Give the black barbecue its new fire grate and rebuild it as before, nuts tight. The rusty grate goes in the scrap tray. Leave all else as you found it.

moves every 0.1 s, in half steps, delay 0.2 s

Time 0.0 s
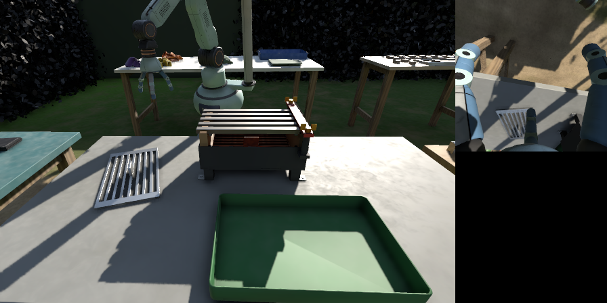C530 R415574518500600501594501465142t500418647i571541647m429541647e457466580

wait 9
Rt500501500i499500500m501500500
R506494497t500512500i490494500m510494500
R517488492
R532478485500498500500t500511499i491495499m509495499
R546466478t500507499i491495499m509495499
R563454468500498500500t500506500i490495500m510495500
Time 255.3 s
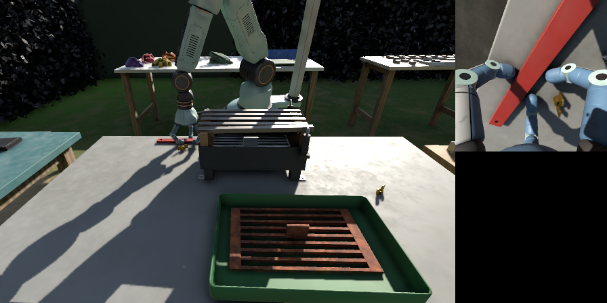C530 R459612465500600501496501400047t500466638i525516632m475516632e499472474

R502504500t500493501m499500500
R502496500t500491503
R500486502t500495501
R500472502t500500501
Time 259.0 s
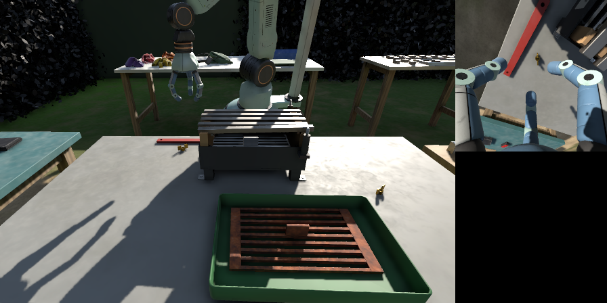C530 R465561459499600501496501400058t500456647i528516647m471517647e533458494

R565484432504500498500t500503499i498499499m502499499
R569486428504500498500t500507498i489494496m512493496
R569486426t500505500i499500500m501499500
R569486426502500498500t500508498i491495497m508495497
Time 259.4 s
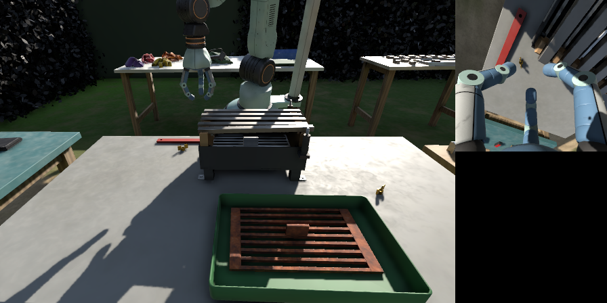C530 R478557445499600505496505400043t500467646i523514646m476514646e536458497

R571486426504500498500t500502501i505503502m495503502
R571488424504500498500i504502501
R569492426504502498500
R569494428
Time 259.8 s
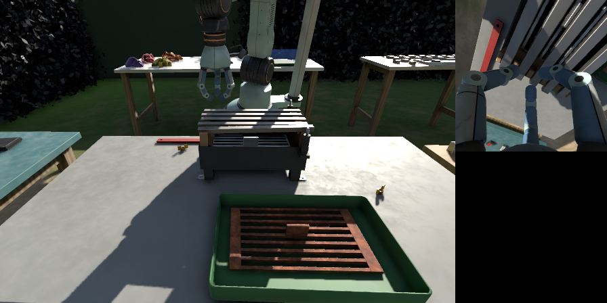C530 R493554429499600509496509400032t500473646i519511645m481511645e534458495

R567500430502500498500
R565506432504500498500
R560514435
R552524443502500498500
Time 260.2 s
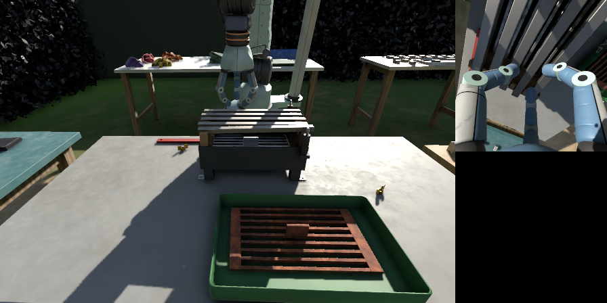C530 R508553413499599512495512401038t500473647i523513646m477513647e532460487

R538532459
R525536474500500498500
R511528489
R502520496
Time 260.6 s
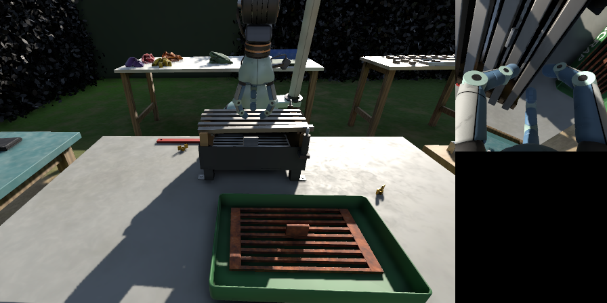C530 R518559403499599514495514401038t500473647i523513646m477513647e531464475

R500510500
hold
hold
R498510500
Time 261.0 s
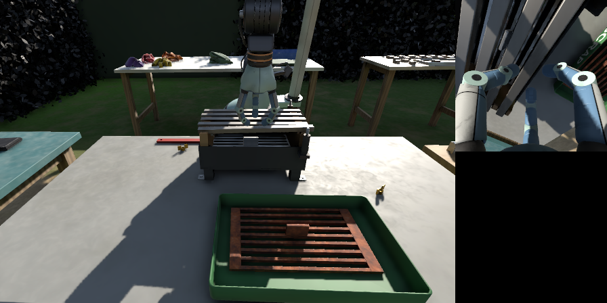C530 R519562402500599514495514401038t500473647i523513646m477513647e531466473

R498520498
R498530498
R500534498
R500528500
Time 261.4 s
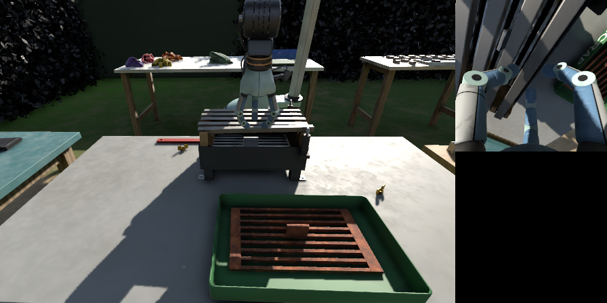C530 R519564402500599514495514401038t500473647i523513646m477513647e531466472

R500520500
R500510500
hold
hold
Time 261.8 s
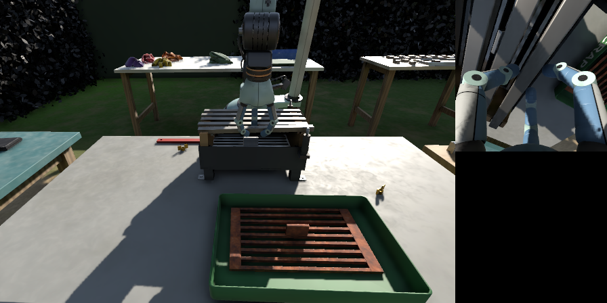C530 R519570401500599514495514401038t500473647i523513646m477513647e530467469

Rt500506500i495497500m506497500
Rt500504499i497498499m504498498
Rt500511496i486492494m515491493
Rt500519490i477487486m524486485
Rt500526486i472484480m529483480
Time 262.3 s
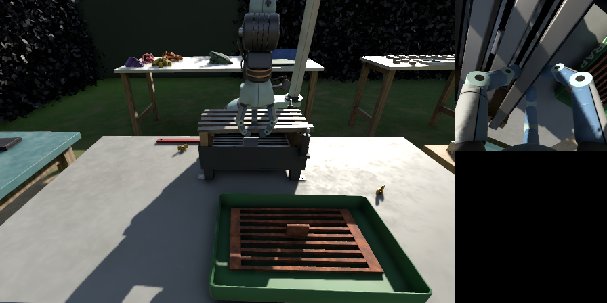C530 R519571401500599514495514401031t500476647i520511646m481511646e530467469

Ri479486484m521486484
Rt500526486i483486486m518485485
R496496498t500526487i483486487
R494496497
